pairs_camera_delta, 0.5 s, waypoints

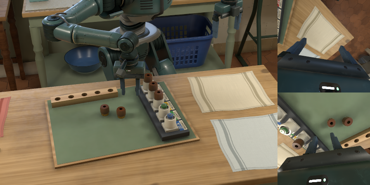R -31 -4 1628, 3 82 57, -99 -4 11, 43. L 349 -248 1727, 2 83 56, 81 -34 48, 110. Base. Camera 1849, -2 -83 -56

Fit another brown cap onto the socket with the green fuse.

R: position x=-94 y=+31 z=+20 rotation rx=-1.2 ry=-31.5 rz=-20.5 | base forward=-1 left=+0 turn_left=+0.0
